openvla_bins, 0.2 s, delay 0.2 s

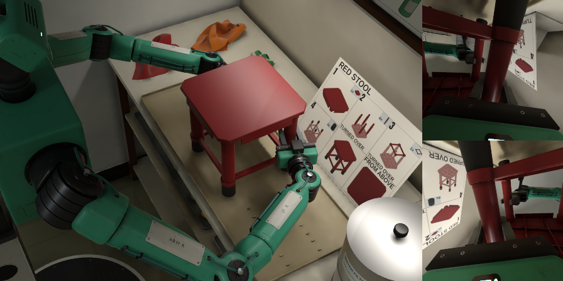R 228 -27 1687, -12 -72 68, -99 11 -6, 37. L 145 -145 1798, 73 49 -48, 68 -55 49, 37. Base. Camera 1378, 0 -69 -73

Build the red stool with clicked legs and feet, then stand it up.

128 128 128 128 128 128 62 128 128 128 128 128 128 3 128 128 128
